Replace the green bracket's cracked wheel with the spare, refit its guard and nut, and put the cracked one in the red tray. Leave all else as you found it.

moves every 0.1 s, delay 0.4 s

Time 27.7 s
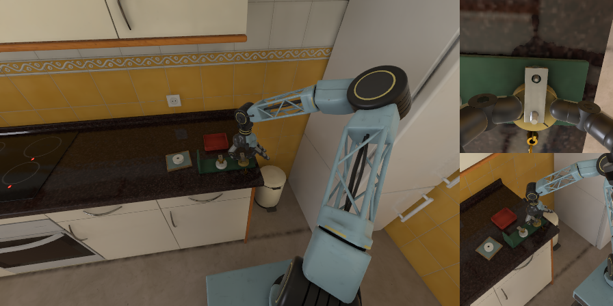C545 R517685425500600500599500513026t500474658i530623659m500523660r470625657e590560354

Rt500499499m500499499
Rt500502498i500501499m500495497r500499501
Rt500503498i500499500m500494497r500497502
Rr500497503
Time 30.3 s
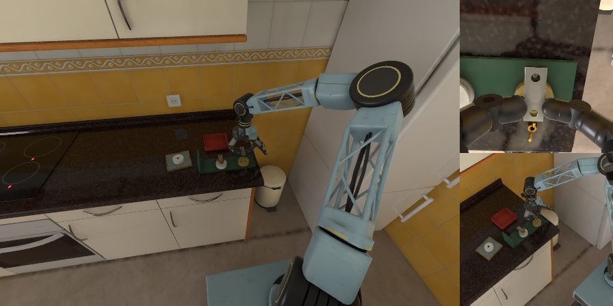C545 R516675429502600500599498513014t500478659i530614666m500516661r470612667e588557354

R498525511502500498500
R500518505t500512493i500504497m500482489r500497502
R500511502501500499500
hold
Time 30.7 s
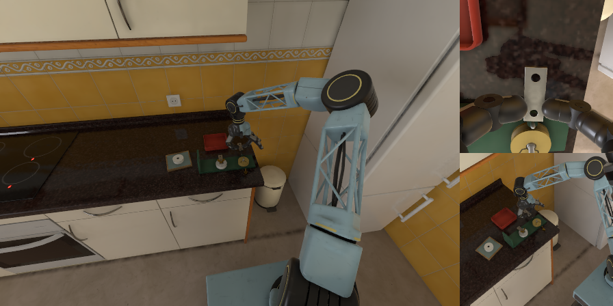C545 R514683443511599500598489513014t500479659i530611668m500516661r470608669e578567365

Rt500513492i500502498m500480488r500498501
R500500499
Rt500514492i500502498m500479487r500497502
hold
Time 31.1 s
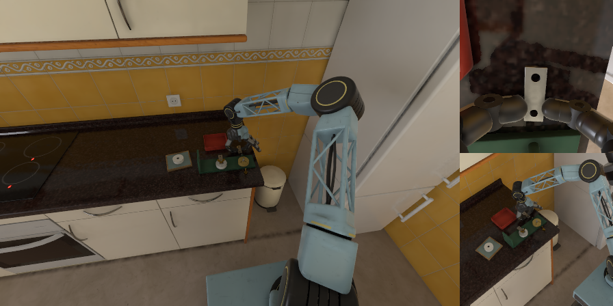C545 R514692447513599501598487513014t500479659i530610669m500516661r470605671e575572369

R500500500t500511494i500504497m500483490
Rt500504498i500502499m500494497r500501500
Rt500499500i500502499m500501500r500502499
hold
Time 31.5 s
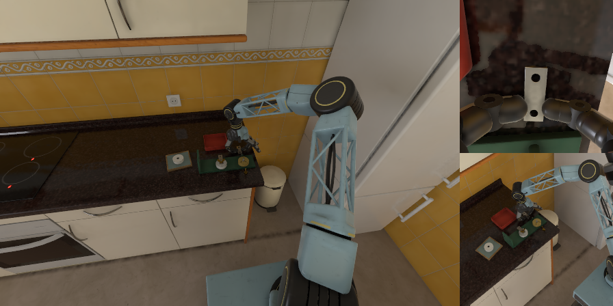C545 R514692447514599502598486513014t500479659i530607671m500516661r470604672e575572369

Rt500498500
Ri500502498m500503500r500503498
Rt500495500i500509493m500506500r500511493
Rt500493499m500509499r500515490
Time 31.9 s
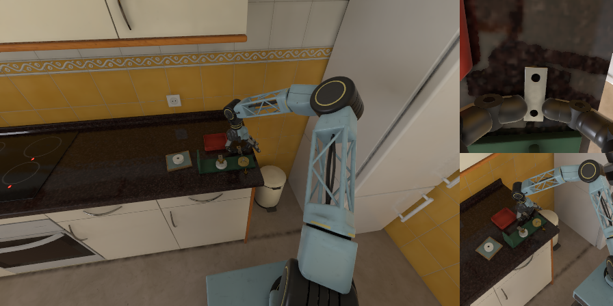C545 R514692447514599502598486513014t500478659i530607671m500516661r470604672e575572369

Rt500495499i500513490r500515489
Ri500510492r500510492
Rr500506495
Ri500504497
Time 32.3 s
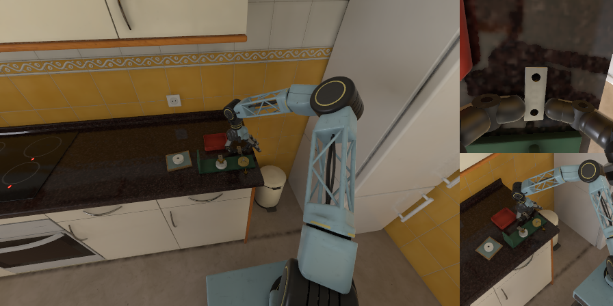C545 R514692447514599502598486513021t500476659i530612667m500520661r470610668e575572369

Ri500502498r500502498
R500497500
R500493500i500501499
R500489500i500504497
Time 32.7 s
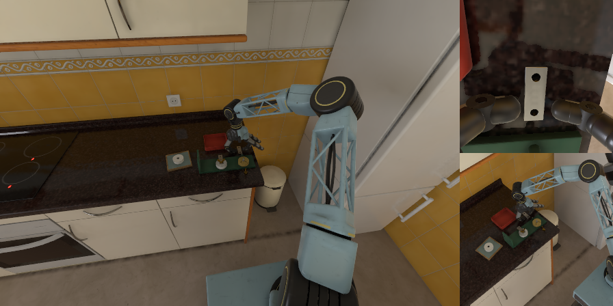C545 R514692447514599502598486513031t500472657i530623658m500526660r470623658e575572369

R500486500
R500484500t500501500i500502498
R500484500
R500489500
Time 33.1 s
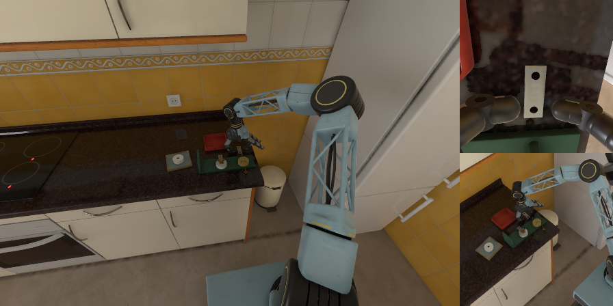C545 R514690447514599502598486513031t500471657i530622660m500526660r470624657e575571369

hold
hold
hold
Rt500499501m500500501
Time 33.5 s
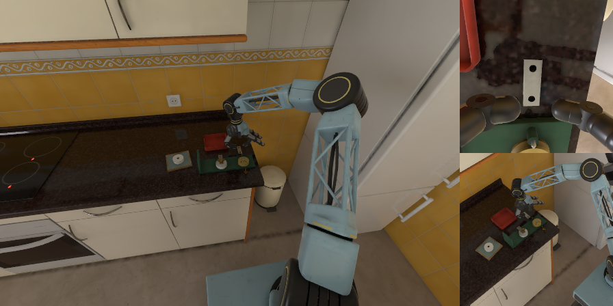C545 R514684447514599502598486513031t500472657i530625657m500526660r470625657e575568367

Rt500492508m500507507
Rt500473519m500527518
Rt500450520m500550519
Rt500448511m500555510
hold
Rt500480497m500517497
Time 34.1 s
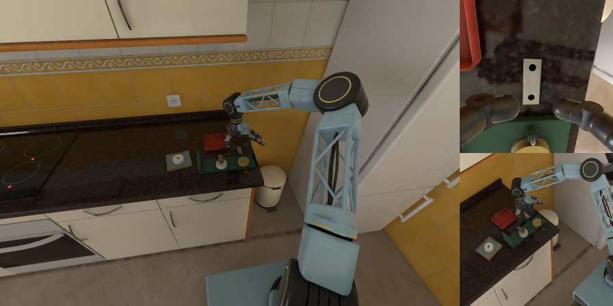C545 R514683447514599502598486513039t500468662i530625657m500530664r470625657e575568367

Rt500489497m500505498
hold
R500499499t500499499m500499500
R501496498501499501500t500505500m500495500
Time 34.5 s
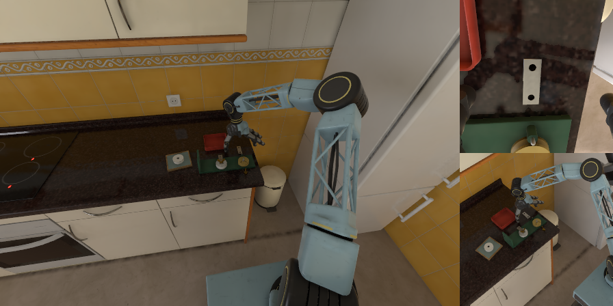C545 R514684447514599502598486513149t500415678i530625657m500588679r470625657e575568367

R501493495503499501500t500508500m500492500
R502490491505498502500t500510500m500490500
R501488488506498503500t500510499m500490499
R503486484508497504500t500509499m500490499
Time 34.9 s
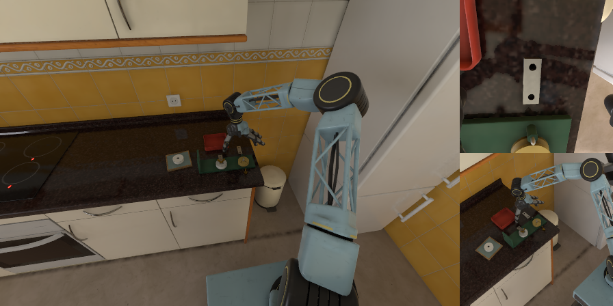C545 R514683446514599502598486513152t500409676i530625657m500589678r470625657e575568366

R504486481510496505500t500507500m500490500
R504486477512496506500t500506500m500490500
R504486476513495507500t500506500m500489500
R505488475513494507500t500507500m500489500
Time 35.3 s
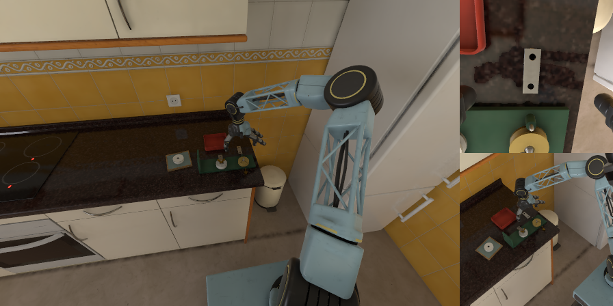C545 R514679443510599510598488515132t500421676i530625657m500576678r470625657e578562361

R505491474513494507500t500508499m500489500
R504495475513494507500t500508499m500489500e503470462
R504498477512495507500t500508500m500488500e498473466
R504504481510495506500t500508500m500490500e495479475
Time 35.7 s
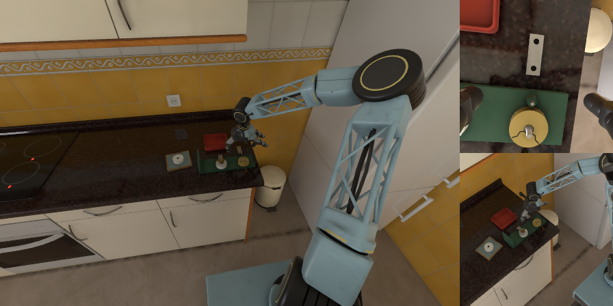C545 R516673434501596528598493520112t500428676i530625657m500563678r470625657e585549347

R503509484508496505500t500509500m500495500e489484484
R502512489505497504500t500510500m500497500e489491493
R501512493502498503500t500510500m500498500e494497500
R501511497t500509500e500503505
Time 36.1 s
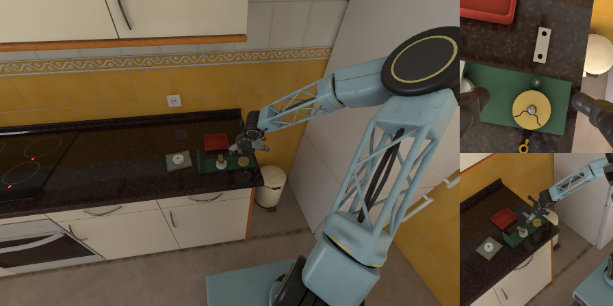C545 R517671425490589545596497527090t500437676i530625657m500550678r470625657e587536332

R500508499t500504500e504505506
R500504499501500500500t500499500e503504504
R500501500t500504499i500498502m500492499r500498502e501501501
Rt500501500i500499500m500499500r500501500e500501500
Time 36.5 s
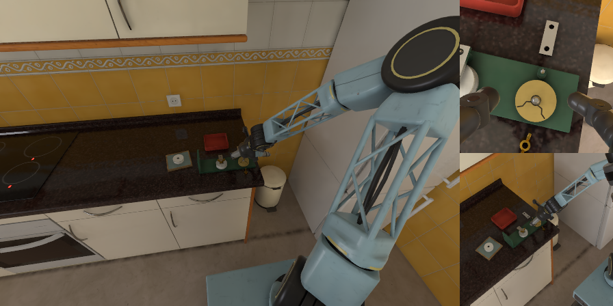C545 R518676420484585550595500531075t500447676i530625657m500546678r470625657e583532328

Rt500503500m500497500r500500501
R500501500i500501499m500504500r500500499
R500508500m500503500
R500516501499500499500r500501499
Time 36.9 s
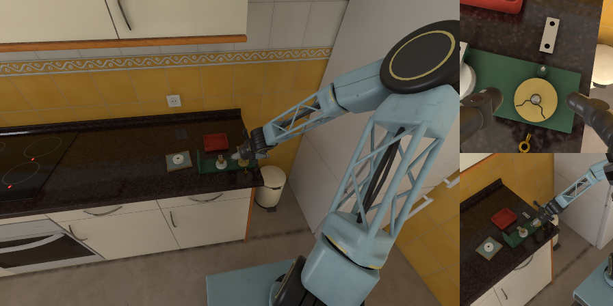C545 R517677420483585551595500531068t500451676i530624657m500542678r470624657e584533330

R501519501
R500516501
R500509500
hold
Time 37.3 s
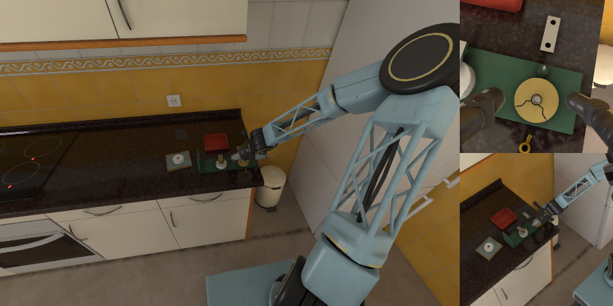C545 R517680420483585551595500531069t500452676i530625656m500544678r470624657e585535331

hold
Rt500502500m500498500
Rt500505500m500495500
hold
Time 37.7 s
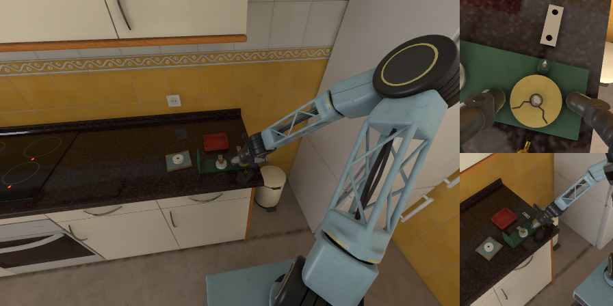C545 R517685420484585550595500531069t500453676i530625657m500545678r470625657e588540336

Rt500505500m500495500
R501501500t500505500m500495500
Rt500505500m500495500
Rt500505500m500495500
Rt500505500m500500501
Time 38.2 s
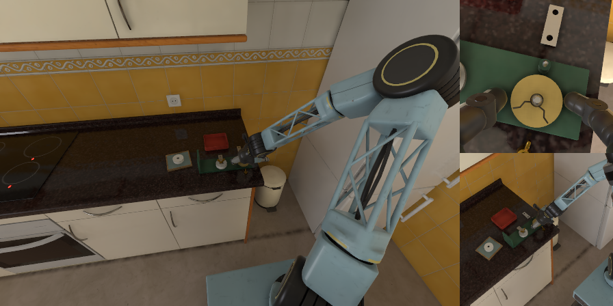C545 R517685421484585550595500531063t500455676i530625657m500541678r470625657e588540336

Rt500505500m500501500
Rt500502500m500497500
Rt500504499i500497503m500490498r500497503
Rt500508498i500493506m500484496r500493506
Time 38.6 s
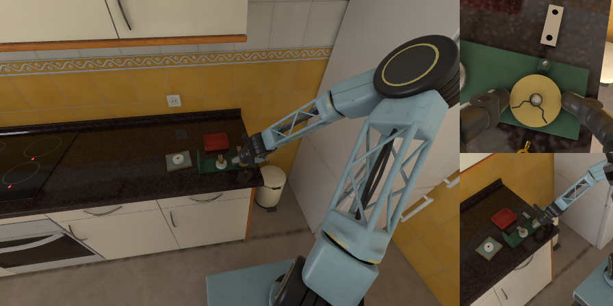C545 R518685421484585550595500531055t500459676i530625657m500537678r470625657e588540336

Rt500510498i500493506m500484496r500493506
Rt500511498i500492506m500484496r500492506
Ri500492506r500492506
Ri500492506r500492506
Ri500492505r500492505
R500500500i500492505r500492505
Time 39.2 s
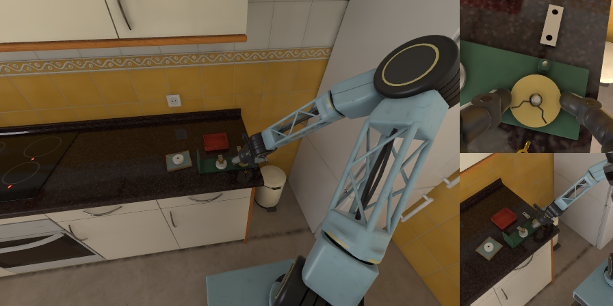C545 R518685421484585550595500531051t500461676i530619662m500535678r470619661e588540336

R500499500i500492505r500492505
R500498500i500492505r500492505
R500495500i500493504r500492504
R500493500
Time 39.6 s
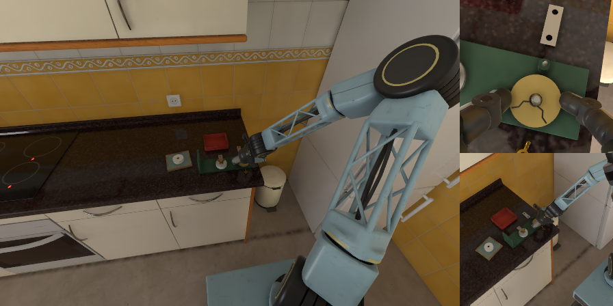C545 R518685421484585550595500531051t500461676i530610668m500535678r470610668e588540336

R500490500e497493492
R500487500i500498500r500496501e495490490
R500485500e491487488
R499485500i500498501r500498501e489485487
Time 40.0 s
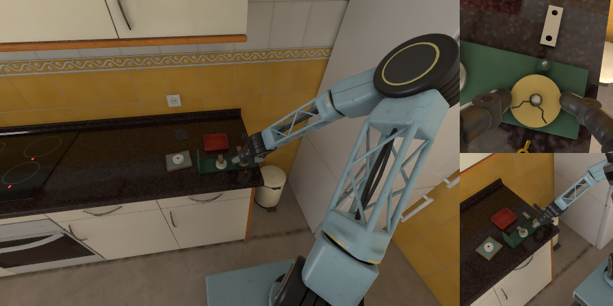C545 R518684420484585550595500531051t500461676i530601674m500535678r470600674e587539335

R499485500i500497501e488486487
R499485501e488487488
R493486508500498500500
R486489517500495500500
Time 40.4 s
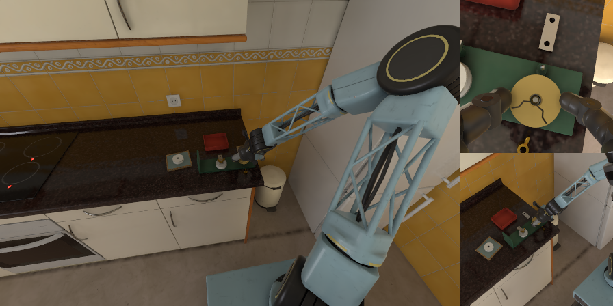C545 R518679421484585550595500531051t500461676i530597675m500535678r470595676e585535331

R477493528500492499500
R470496536501490499500
R466498541501488499500
R465499543501487499500
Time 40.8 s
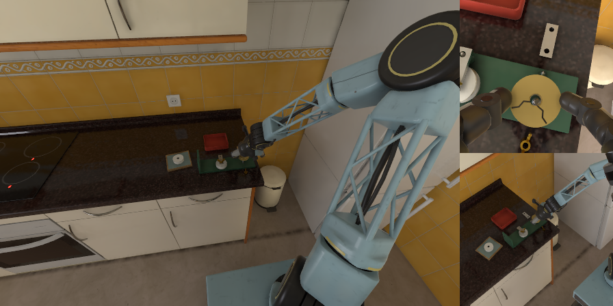C545 R516673422484585550595500532051t500461676i530594676m500535678r470595676e580530327

R465500543501487500500
R465502543501488500500
R465504543501488499500
R465506542502488499500
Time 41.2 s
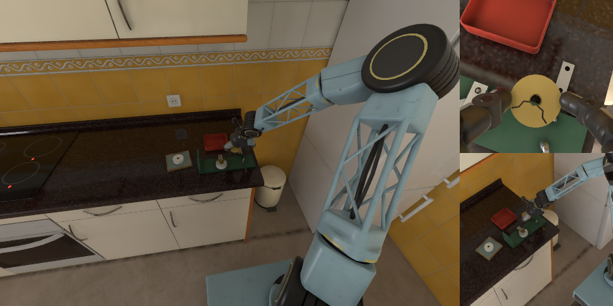C545 R505671436478585548590498545051t500461676i530594676m500535678r470595676e580538338

R468508537502489500500
R474509531502491500500
R482510522502494500500
R489510513501497500500
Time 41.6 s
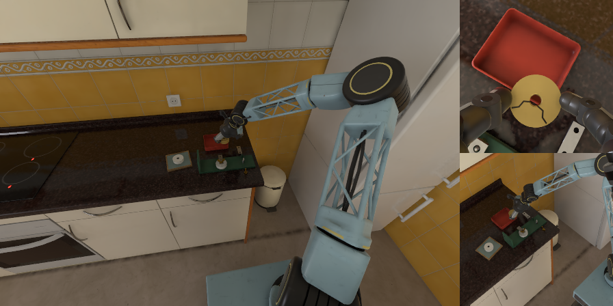C545 R490672454471586543580497560051t500461676i530594676m500535678r470595676e584557355

R496506506
hold
hold
R500499500501500500500
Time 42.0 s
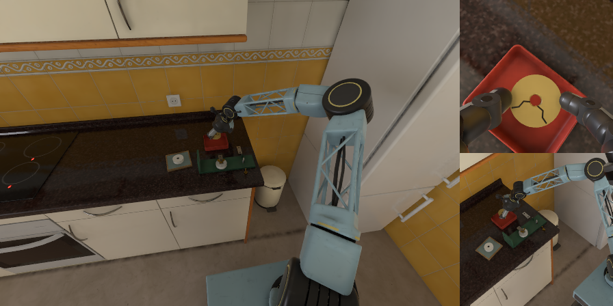C545 R479676467466585539571496571051t500461676i530594676m500535678r470595676e582573367

hold
R500501499
R501505496
R502510494501499501500
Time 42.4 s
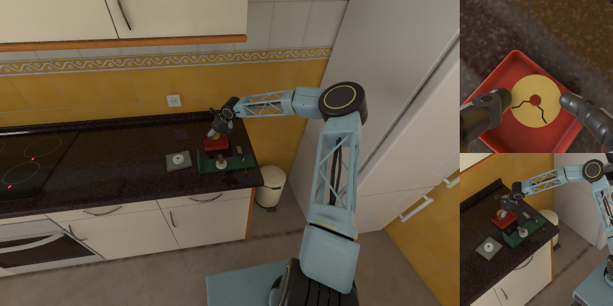C545 R478678469465585539570496571051t500461676i530594676m500535678r470595676e581575369

R503516495
R502519497
R500516498
R500511499
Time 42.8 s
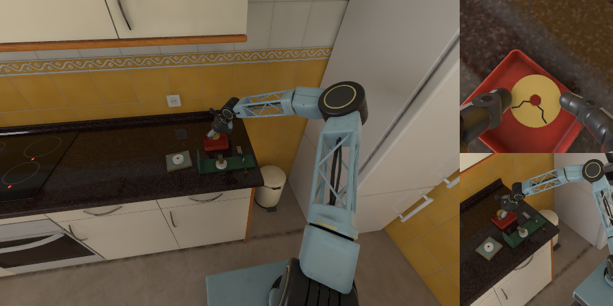C545 R478679468465585540570495571051t500461676i530594676m500535678r470595676e581575369

hold
R500502500
hold
hold
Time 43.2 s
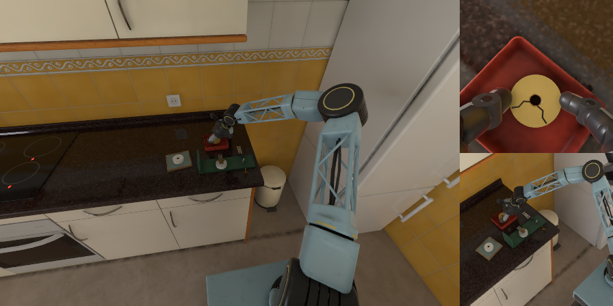C545 R478686467464584540569495572051t500461676i530594676m500535678r470595676e581577369

Rt500508499m500488498
Rt500503499m500496499
Rt500499500m500501500
hold
Rt500499500
Rt500498500m500500499
Rt500496500m500502500
Rt500492500i500510495m500507500r500510495
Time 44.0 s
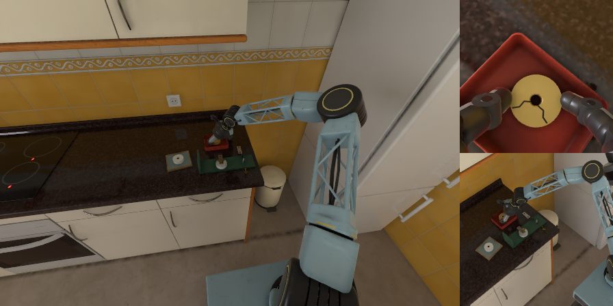C545 R478687467464584540569495572054t500461676i530594676m500537678r470595676e581578370

Rt500492500i500520489r500517491
Rt500492500i500520489m500504500r500517490
Ri500516490r500516489
R500497500i500512491r500514489
R500494500i500509493r500511492
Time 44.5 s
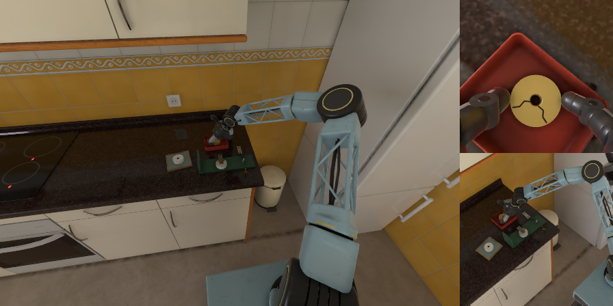C545 R478687467464584540569495572059t500457676i530596675m500540678r470596676e581578370

R500489500t500501500i500506495r500507495
R500486499t500503500i500503497
R500484500t500504500r500501499
R499483499t500502500i500501499m500501500
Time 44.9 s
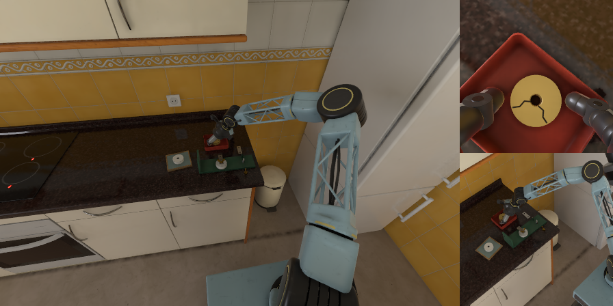C545 R478687467464584540569495572070t500451676i530618663m500544678r470617663e581578370

R492485493499499500500
R482489485499498500500
R470492478500496500500m500501500r500502498
R462494472500495501500
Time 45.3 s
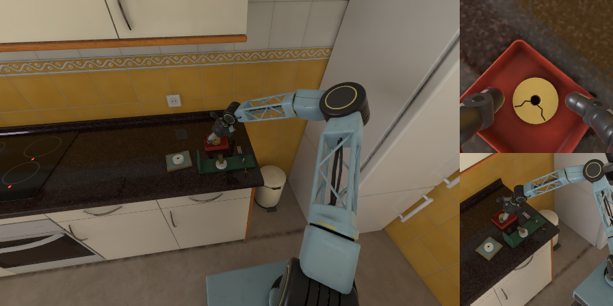C545 R478681467464584540569495572068t500452676i530624658m500544678r470624657e582575369

R458496467499495501500
R457497466499495501500r500503497e478490501
R455498466499494501500e476492502
R456499466499494500500e476494503
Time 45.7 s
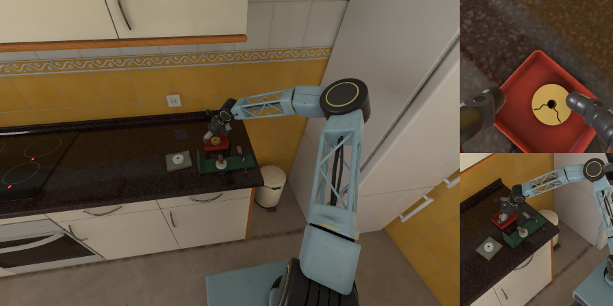C545 R471676461463584539567496574068t500453676i530625657m500544678r470623659e580572367

R457500466498494500500e476496503
R457501467499494501500
R461504470499495501500
R467506474499495501500
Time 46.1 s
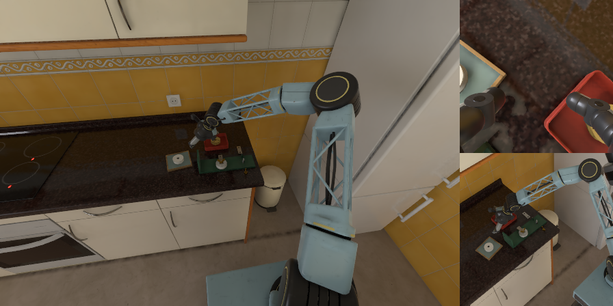C545 R453675448459584535562497579069t500453676i530625657m500545678r470622659e571568368

R477507482
R485508489499498500500
R493505495
hold
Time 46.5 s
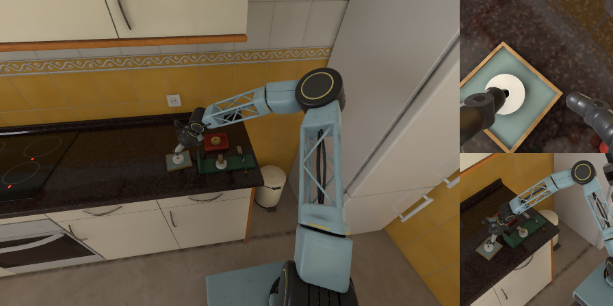C545 R435675434456585530555499583069t500453676i530625657m500545678r470622659e560566369

R501500500
hold
R501501500
R504508498
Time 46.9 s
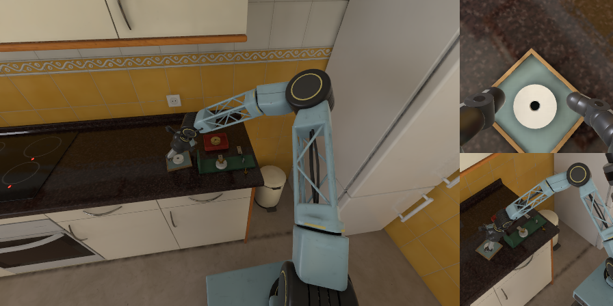C545 R428678429455585528552500585069t500453676i530625657m500545678r470622659e555567371

R507516497500500501500
R505519497
R502516499
R500510500
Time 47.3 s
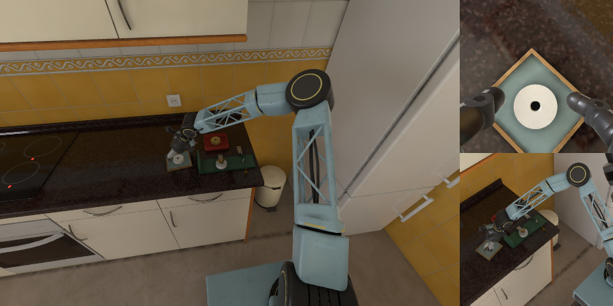C545 R428679429455585528552500585069t500453676i530625657m500545678r470622659e555567371

hold
hold
Rt500502500m500498500r500502498
Rt500505500m500495500
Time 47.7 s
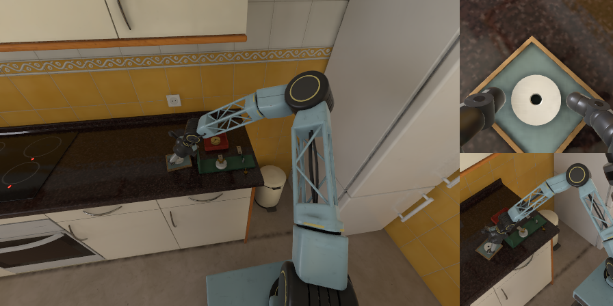C545 R429685428454584528552500585069t500453676i530625657m500545678r470622659e555569372

hold
Rt500505500m500495500r500503497
Rt500505500m500495500
Rt500505500m500495500
Rt500505500m500495500
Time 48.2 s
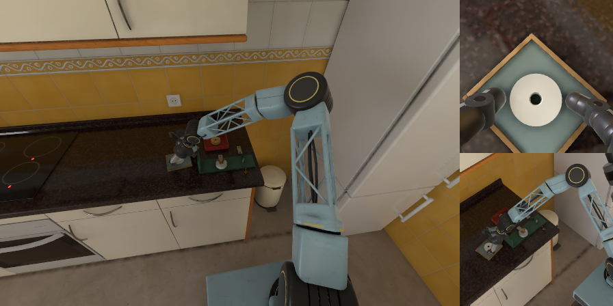C545 R430686428454584528552501585066t500454676i530625657m500543678r470622660e555570372

Rt500505500m500495500
Rt500502500m500498500
Rt500505499i500496503m500492498r500502498
Rt500509498i500493506m500486496r500497502
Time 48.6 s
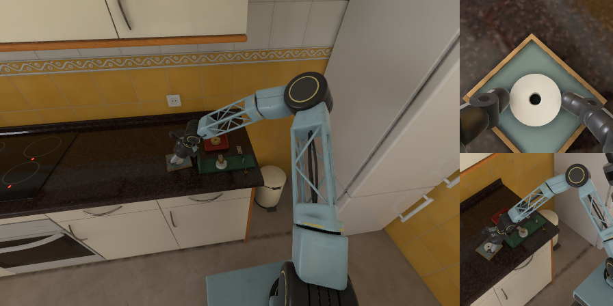C545 R430686428454584528552501585054t500459676i530625657m500536678r470621660e555570372

Rt500510498i500493506m500485496r500494505
Rt500511498i500492506m500485497r500493505
Ri500492506r500495504
Ri500492506r500496503
Ri500492505r500494504
Ri500492505r500497502
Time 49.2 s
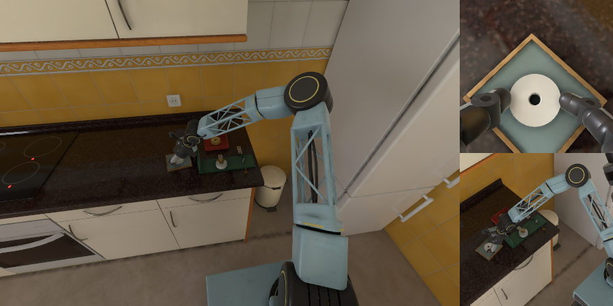C545 R430686428454584528552501585051t500460676i530618662m500534677r470614666e555570372

R500500500i500492505
R500499500i500492505r500499501
R500497500
R500493500
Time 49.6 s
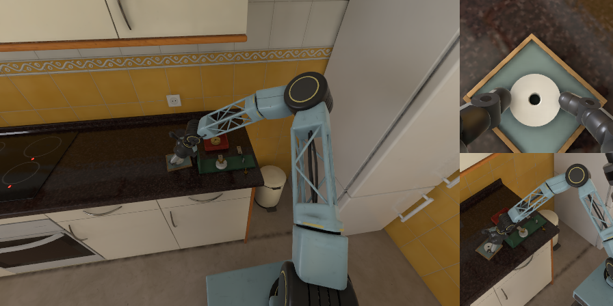C545 R430686428454584528552501585051t500460676i530608669m500534678r470608670e555570372

R500489500r500501499
R500486500
R501484500
R503479499r500497502
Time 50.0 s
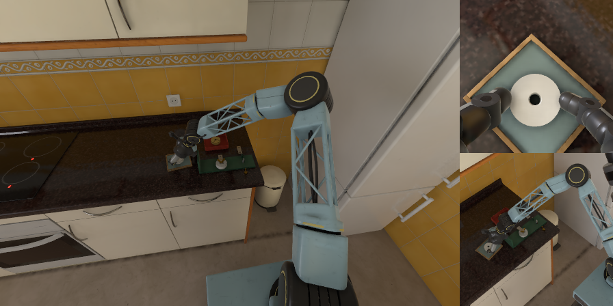C545 R430686428454585528552500585051t500460676i530600675m500535678r470607671e555569372

R506474498500501500500
R517470496500504500500
R529468494500507500500
R540472491500508500500r500501499e522463469
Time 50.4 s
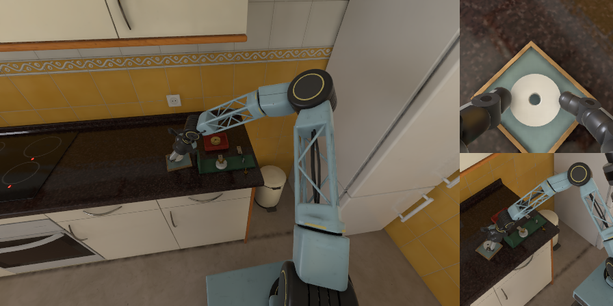C545 R430679428454584528552500585051t500460676i530599675m500535678r470608670e556567371

R546478490500509500500e522463465
R549485490500511500500r500500499
R551489490499511500500r500498501
R552493490499511499500r500496502
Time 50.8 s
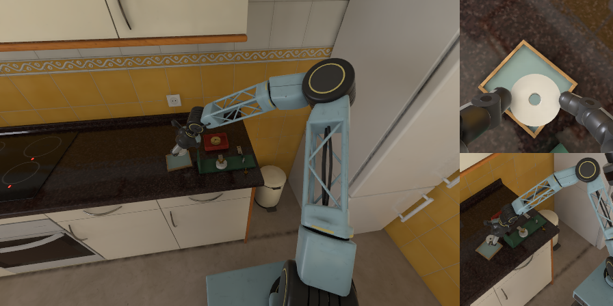C545 R439667426456584531558500581051t500461676i530599675m500535678r470604673e562558364

R552496490499511499500r500494503
R551499489500512500500
R552501489500512500500
R552503490499511499500r500497501
